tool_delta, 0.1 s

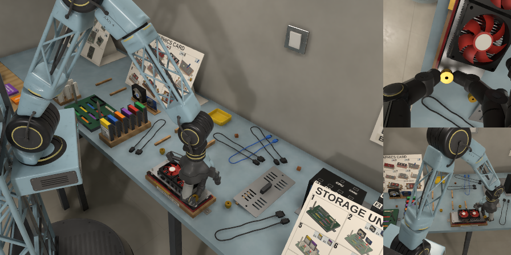R 17 909 818, 1 100 0, 51 0 86, 16, tips 0 -22 175, 30 101 173, 0 18 177, -30 99 174. Base. Camera 983, 0 61 79, 100 0 0

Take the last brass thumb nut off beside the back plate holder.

R500500498500500500485t500505498i500495502m500490496r500496502 B500500500
